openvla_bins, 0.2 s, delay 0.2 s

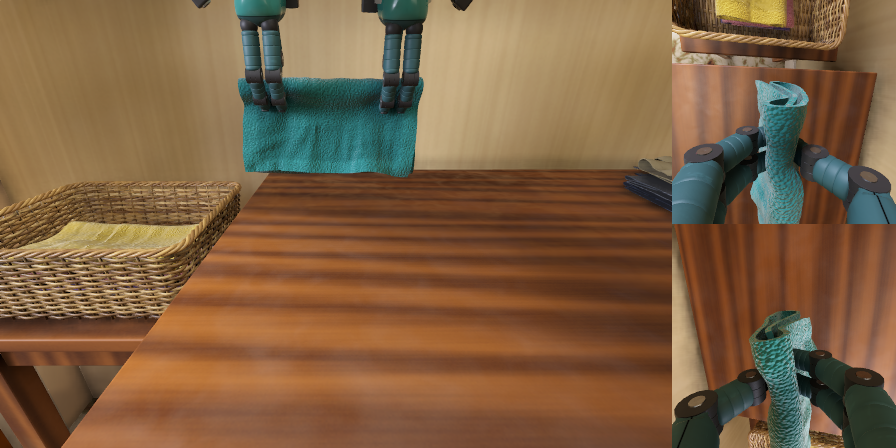R 77 -169 427, 2 78 63, 1 63 -78, 3, tips 0 -11 143, 12 9 145, -12 10 145. L -85 -172 424, 0 78 63, 1 -63 78, 3, tips 0 10 143, 12 -9 145, -12 -10 146. Base. Head 0 24. Camera 957, 0 -91 -41

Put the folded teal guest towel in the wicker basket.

128 128 128 128 128 128 0 128 128 128 128 128 128 128 128 128 128 128 128 128 128 128 0 128 128 128 128 128 128 128 128 128 128 150 128 128 128
